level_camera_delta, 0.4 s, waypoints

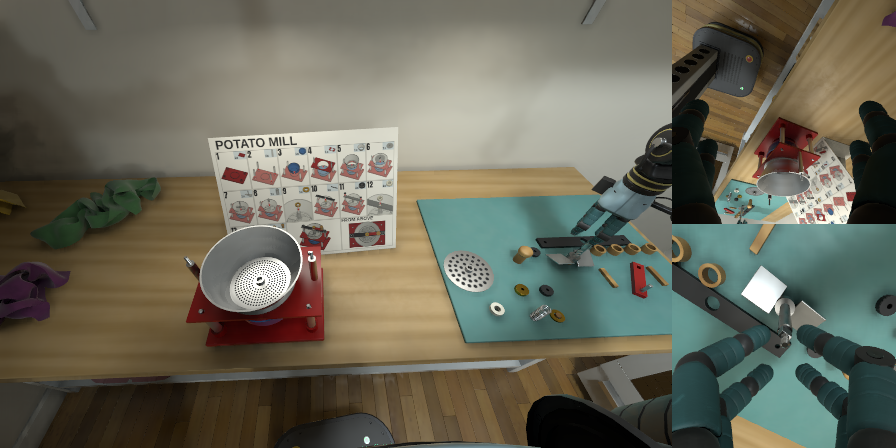R 571 458 375, 1 100 0, -76 1 -64, 19, tips 18 -18 130, 19 18 130, -19 18 130, -19 -17 130. L -498 249 38, 20 97 12, -51 0 86, 112, tips 19 66 131, 19 -66 131, -19 -66 131, -19 66 131. Base. Camera 1411, 0 76 65, 100 0 0

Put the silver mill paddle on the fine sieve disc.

R500516500500500500506t500498501i500503501m500503501r500497501 L500500500500500500500 B500500500
